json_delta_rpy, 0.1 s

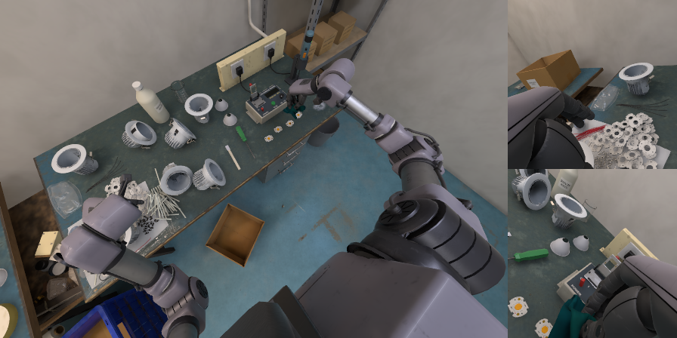R 498 -487 946, 0 0 -100, 97 26 0, 1, tips 15 40 124, 21 57 126, 5 55 126, -11 49 122, -29 51 110. L 538 235 996, 28 -3 -96, -57 -81 -14, 96, tips 15 12 123, 26 -105 124, 5 -106 125, -16 -106 122, -40 -102 103. Base. Camera 204 -35 1526, 28 -23 -93, -62 -78 0

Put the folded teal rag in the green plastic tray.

{"right": {"grip": 0.00}, "base": {"forward": 1.0, "left": 31.5, "turn_left": 0.0}}
